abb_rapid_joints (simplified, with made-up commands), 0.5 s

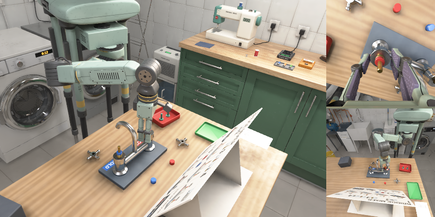R joints 64 106 -75 98 -72 102 -2, 705 -99 87, 1 -1 -100, 66 -75 1, 47. Torso joints 601. Base. Camera 1291 -498 681, -65 52 -56, 59 80 6
MoveAbsJ [63.5,106.2,-75.2,98.5,-72.0,101.5,-2.5], v10, fine, tool0;
g_MoveTo 47.2;
Set_torso [601.2];
Set_base [0.0,0.0,0.0];

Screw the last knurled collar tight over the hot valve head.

MoveAbsJ [62.8,106.0,-75.3,97.2,-72.5,101.8,-67.8], v20, fine, tool0;
Set_base [-0.1,-0.1,0.0];
